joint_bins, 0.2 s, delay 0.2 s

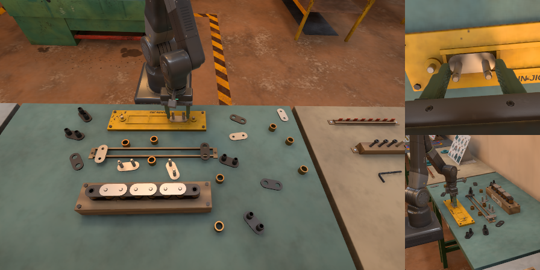R joints -33 20 128 0 32 33, 305 83 40, 0 0 -100, 1 -100 0, 64. Torso joints 441. Base. Camera 837 140 626, -60 5 -80, 2 100 5

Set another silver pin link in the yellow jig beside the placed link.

128 114 123 128 147 130 148 128 128 128 128
